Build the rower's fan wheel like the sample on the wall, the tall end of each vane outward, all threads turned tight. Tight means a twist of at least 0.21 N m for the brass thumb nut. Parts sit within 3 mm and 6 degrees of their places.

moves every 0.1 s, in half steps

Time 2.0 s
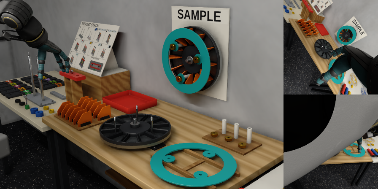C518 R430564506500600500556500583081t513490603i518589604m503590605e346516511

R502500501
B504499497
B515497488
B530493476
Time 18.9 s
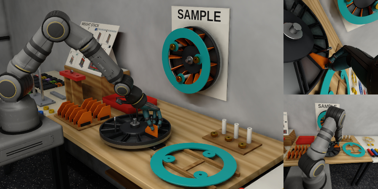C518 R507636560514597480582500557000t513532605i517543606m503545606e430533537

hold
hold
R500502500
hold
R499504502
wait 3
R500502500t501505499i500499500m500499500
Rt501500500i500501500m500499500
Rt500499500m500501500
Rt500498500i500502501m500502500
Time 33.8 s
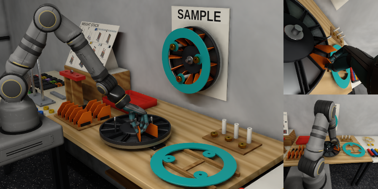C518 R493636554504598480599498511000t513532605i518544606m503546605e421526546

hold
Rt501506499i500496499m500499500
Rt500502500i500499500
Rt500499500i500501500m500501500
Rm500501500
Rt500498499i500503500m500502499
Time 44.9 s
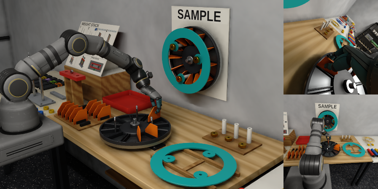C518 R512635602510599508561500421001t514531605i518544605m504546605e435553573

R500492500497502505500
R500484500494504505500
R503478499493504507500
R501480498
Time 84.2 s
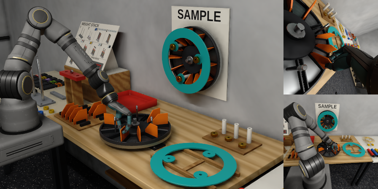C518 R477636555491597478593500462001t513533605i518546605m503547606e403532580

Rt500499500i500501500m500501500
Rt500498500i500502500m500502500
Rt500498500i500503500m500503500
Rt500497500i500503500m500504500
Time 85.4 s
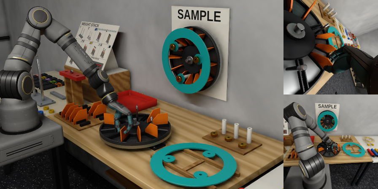C518 R477635555491597478593500462016t513525605i518554606m503554606e403532580

R499442504
R494410513503504499500
R474408533507510497500
R451432563511516495500
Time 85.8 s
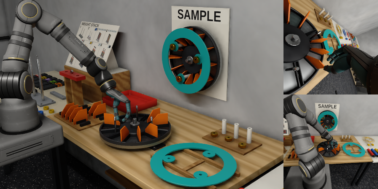C518 R475622558492598481592500460016t513525605i518554606m503554606e398525570

R430464590513520495500e447474461
R420486608513522495500e455486481
R416496610515522493500
R415500612513522492500
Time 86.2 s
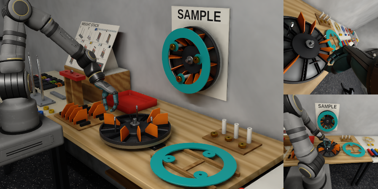C518 R462620576494599489586500449016t513525605i518554606m503554606e389521566

R415500612513522492500
R415500612513522492500
R415500612513522492500
R415500612514522490500
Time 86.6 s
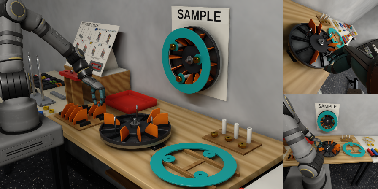C518 R448620594498600497579499439016t513525605i518554606m503554606e383523569

R417500613514522490500
R415502612514522490500
R417512608514520490500
R421526603511520491500
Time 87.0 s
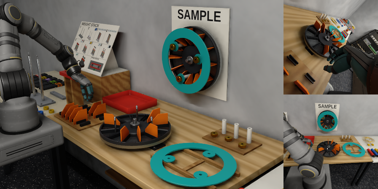C518 R435621613505600504571500429016t513525605i518554606m503554606e376527575

R435544586511518491500
R454560563508518491500
R472564537507512493500
R489552516505508496500
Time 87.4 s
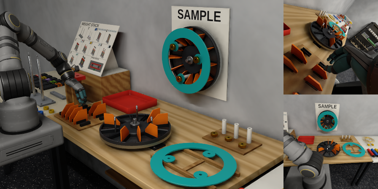C518 R427630623511599508564499423016t513525605i518554606m503554606e370536584

R497534505
R503516499
hold
hold
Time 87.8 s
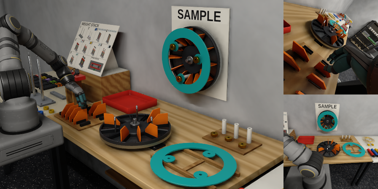C518 R427633624511599509563500423016t513525605i518554606m503554606e370538586

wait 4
R504498498
hold
hold
R503510499
R504522501
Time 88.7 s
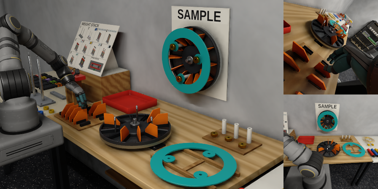C518 R427633623511599509563500423016t513525605i518554606m503554606e370538586

R504536501
R503542499
R503538499
R503528499
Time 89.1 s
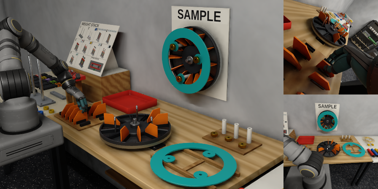C518 R427639624511599509563500423016t513525605i518554606m503554606e370542590

hold
R501506498
hold
hold
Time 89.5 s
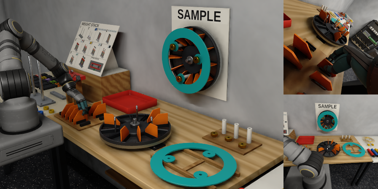C518 R427641624511599509563500423016t513525605i518554606m503554606e370543590

Rt500507500i500494500m500494500
hold
Rt500507500i500494500m500494500
Rt500506500i500493500m500494500
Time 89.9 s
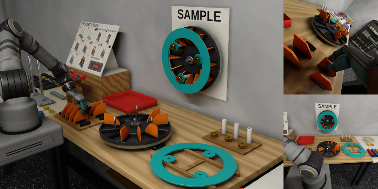C518 R427641624511599509563500423003t513532605i518548606m503548606e370543590

Rt500506500i500494500m500494500
Rt500503499i500497499m500499499
Rt501507497i500497498m500499498
Ri500498498
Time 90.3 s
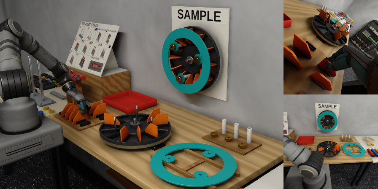C518 R427641624511599509563500423001t513532605i518544606m503546605e370543590

R503492499t501507497i500499498
R503474499
R503442499
R501408498
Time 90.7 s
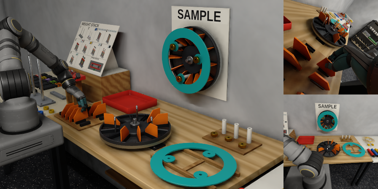C518 R427636624511599509564500423001t513533604i518546605m503546605e370541589

R512384496500494500500
R526374494499488502500
R554382489499482502500
R581400485498478503500
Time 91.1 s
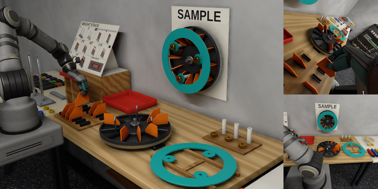C518 R432616623509599510569501427000t513533604i518547605m503546605e372531579

R607426482496476502500
R626450480496476502500
R635470477497476501500
R639484475497476501500
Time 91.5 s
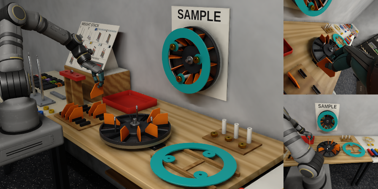C518 R452608620507599508578500437000t513534604i518547605m503546605e380527576

R639492475497476501500
R639498475499476502500
R640500478499476502500
R638502477499476502500
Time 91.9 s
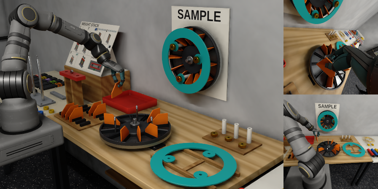C518 R474608616504600508586500448000t513534604i518547605m503546605e390529579

R638508477497476501500
R635520477497476501500
R616544481498478499500
R585578486500480500500
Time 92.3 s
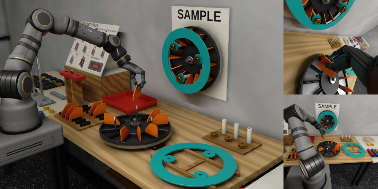C518 R495611612503600506592500460000t513534604i518547605m503546605e403534582

R549598493500486500500
R521602498
R506586499
R500562500
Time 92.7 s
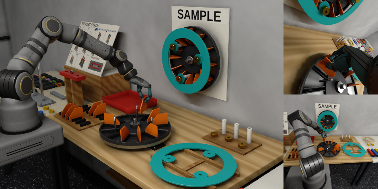C518 R499627612502600506593500464000t513534604i518547605m503546605e410542586

R500536500
R500518500
hold
hold
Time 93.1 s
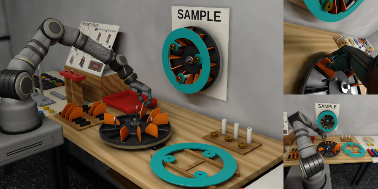C518 R499630612502600506593500464000t513534604i518547605m503546605e411544588

hold
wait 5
R500500500492494504500
R502500501485490507500
R503502502485490507500
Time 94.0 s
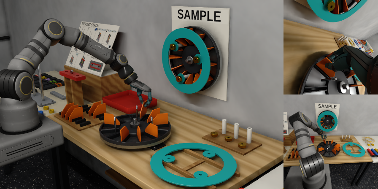C518 R499630612500600502594500467000t513534604i518547605m503546605e411544588

R503504502
R502508501t500504499i499496499m500498499
R500512500
R502514501
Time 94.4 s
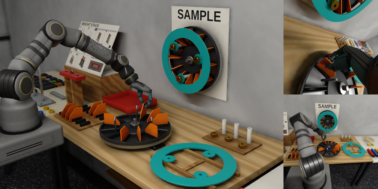C518 R499632612499600499595501469001t513533604i518546605m503546605e412546588

R502516504
R500516500504500498500
R497516498508500496500
R496514492511500495500
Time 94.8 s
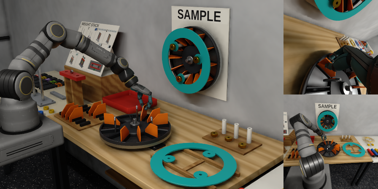C518 R499635612500600502595500469001t513533604i517546605m503546605e412547589

R496510492509500497500
hold
hold
R501500498503500499500
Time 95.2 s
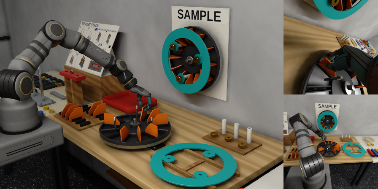C518 R498636612501600505595500469001t513533604i517546605m503546605e412546589

hold
hold
R500500500
Rt500503499i500498499m500499499
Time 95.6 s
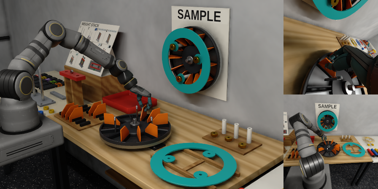C518 R499636612502600506595500469001t513533604i517546605m503546605e412546589

Rt500501500i500499500m500499500
Rt500499500i500501500m500501500
R501498498t500498500i500502500m500502500
Rt500498500i500503500m500503500
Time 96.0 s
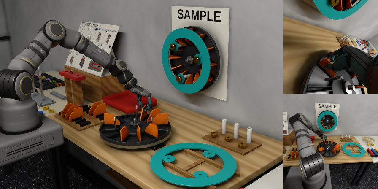C518 R498636612502600506595500469004t512531605i518548605m503547605e412546589

Rt500497500i500503500m500504500
Rt500494500i500506500m500505500
Rm500504500
Ri500503500
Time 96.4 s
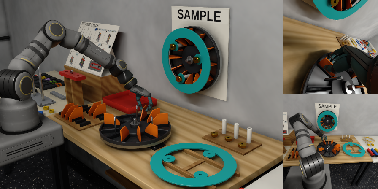C518 R499636612502600506595500469014t512526605i518553605m503553605e412546589

hold
R500490500
R501474498
R496446502500502500500
R489416505500508500500
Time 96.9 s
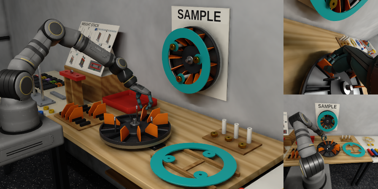C518 R499634612502600506595500469016t512525605i518554605m503553605e411544588

R465410519501514498500
R433430536503522499500
R403462552504528498500
R386486562504532498500
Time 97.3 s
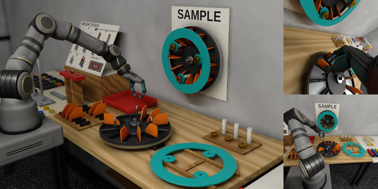C518 R490620617503600507591500459016t512525605i518554605m503553605e402539587

R381496566504534498500
R379500565504534498500
R381500563503534499500
R381502563503532499500
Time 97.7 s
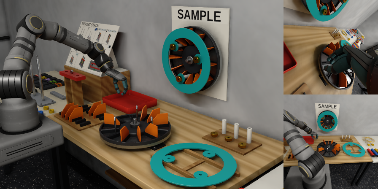C518 R470620627506599508582500442016t512525605i518554605m503553605e390540590

R385512564504532498500
R390528560502532497500
R409546551502530497500
R434560535501526498500
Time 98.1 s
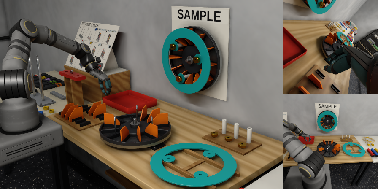C518 R452623637510599509570500428016t512525605i518554605m503553605e383545594

R463562518503518499500
R485552507502512501500
R496534502
R500516500500502500500
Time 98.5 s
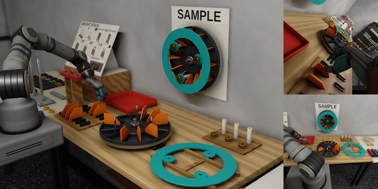C518 R447632640511599509563500423016t512525605i518554605m503553605e382551598

hold
hold
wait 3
R504498498
hold
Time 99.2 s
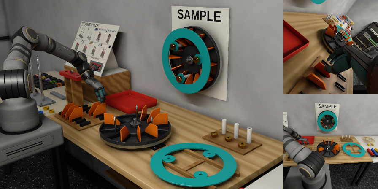C518 R447633640511599508563500423016t512525605i518554605m503553605e382552598

hold
R503510499
R504522501502500501500
R503536502
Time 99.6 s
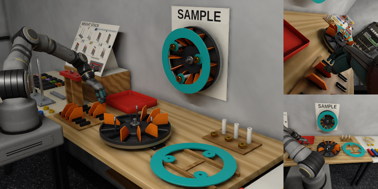C518 R447635640511599509563500423016t512525605i518554605m503553605e382552599

R504540501
R503536499
R501528498
hold
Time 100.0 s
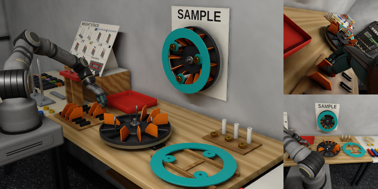C518 R448641640511599509563500422016t512525605i518554605m503553605e383556600

hold
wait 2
Rt500506500i500494500m500495500
hold
Rt500506500i500494500
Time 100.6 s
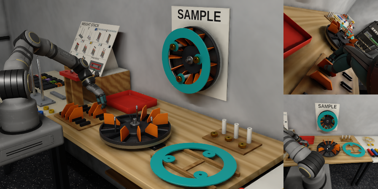C518 R448641640510599509563500423008t512529605i518550606m503550605e383556600

Rt500506500i500494500m500495500
Rt500505500i500494500m500495500
Rt500506499m500495500
Rt500503499m501500500
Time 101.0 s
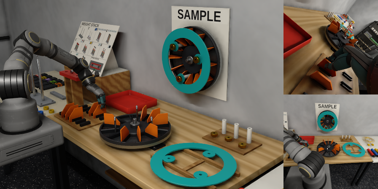C518 R448641640511599509563500423001t512532605i518545606m503546606e383556600

Rt501508497i500494498m501499499
R503490499
R503472499i499495498
R503442499500496500500
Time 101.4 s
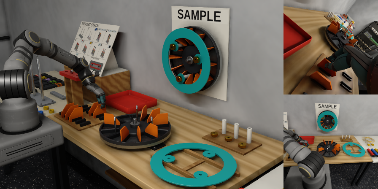C518 R448640641511599509563500423000t513532605i518545606m504546605e383556600

R501410498500490500500
R502398497500480500500
R503406495500468500500
R505426493499458502500
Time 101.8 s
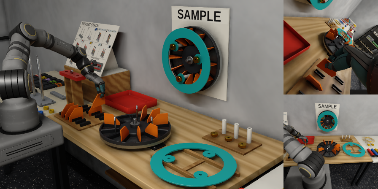C518 R448625640510599510570500429000t512533605i517545606m504546606e381546595

R506438492499452502500
R510444490499450502500
R513446485497450501500
R518450478497450501500
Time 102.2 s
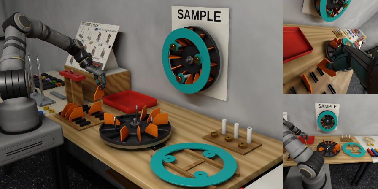C518 R449616639506599512587501450000t512533605i517545606m504546606e380536587

R521454473498450499500
R526462467500450500500
R532472461500450500500
R534482458499450502500
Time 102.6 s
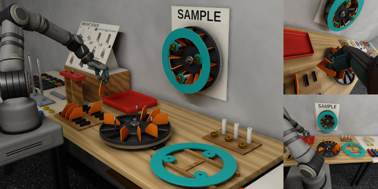C518 R452609635503599512596500474000t512533605i517545606m504546606e381527577

R535490454497450501500
R531494451497450501500
R530498450498450499500
R527498448500450500500
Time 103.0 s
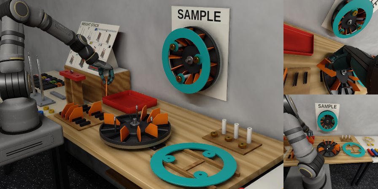C518 R457608627499599511600500506000t512533605i517545606m504546606e386522567

R522500447500450500500
R517500444499450502500
R513500443499450502500t501506498i500495498m500497498
R510498444499450502500
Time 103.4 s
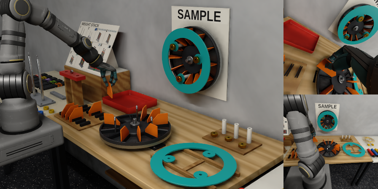C518 R460608618496599510594501533000t512533605i518545606m504546605e392518556

R508498447498450499500
R505498447498452499500
R503500446498452499500
R502498445498452499500
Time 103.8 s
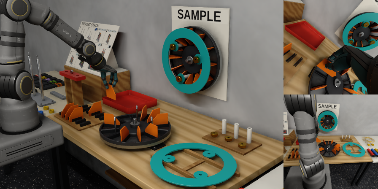C518 R461608609493599508582501557000t512532605i518545606m504546605e394517548

R499498446499450497500
R498498447501448498500
R496498446501448498500
R496498446501448498500
